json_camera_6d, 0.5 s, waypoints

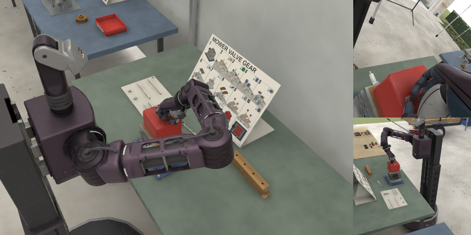R -30 15 1227, -1 71 71, -86 -37 36, 8, tips 14 25 90, 15 54 92, 5 37 63, -8 34 55, -18 33 50. Base. Camera 1080, 1 -71 -70
{"arm": {"position": [-0.030, 0.015, 1.227], "rotation": [-0.514, 0.604, -0.609, -0.858, -0.367, 0.360], "gripper": 0.008, "thumb": [0.014, 0.025, 0.090], "index": [0.015, 0.054, 0.092], "middle": [0.005, 0.037, 0.063], "ring": [-0.008, 0.034, 0.055], "little": [-0.018, 0.033, 0.050]}, "base": [0.000, 0.000, 0.000]}

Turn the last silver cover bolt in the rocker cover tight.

{"arm": {"position": [-0.031, 0.015, 1.227], "rotation": [-0.156, 0.696, -0.700, -0.988, -0.112, 0.109], "gripper": 0.008, "thumb": [0.014, 0.024, 0.090], "index": [0.014, 0.054, 0.091], "middle": [0.005, 0.037, 0.063], "ring": [-0.008, 0.034, 0.054], "little": [-0.017, 0.033, 0.050]}, "base": [0.000, 0.000, 0.000]}
